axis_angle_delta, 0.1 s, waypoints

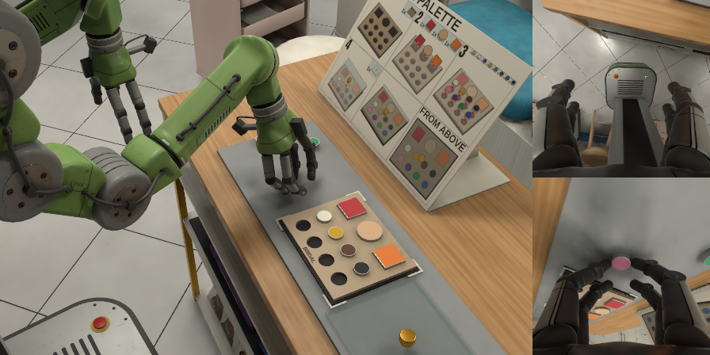R 523 -178 30, 18 -29 -94, 85 52 0, 26, tips 18 -20 147, 18 21 147, -18 21 146, -18 -21 146. L 305 89 110, 0 0 -100, 0 -100 0, 126, tips 18 74 147, 18 -74 147, -18 -74 147, -18 74 147. Base. Camera 44 -822 803, 39 61 -69, 84 -55 -2

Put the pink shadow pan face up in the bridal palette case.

right position: 0.0 0.0 0.0; rotation: -0.36 -0.42 -0.84 0.6; gripper: 0.8; thumb: 0.0 0.3 0.0; index: 0.0 -0.4 0.0; middle: 0.0 -0.3 0.0; ring: 0.0 0.3 0.0
left position: 0.1 0.0 0.0; rotation: 0.07 -1.00 0.04 0.1
base: 0.0 0.0 0.0
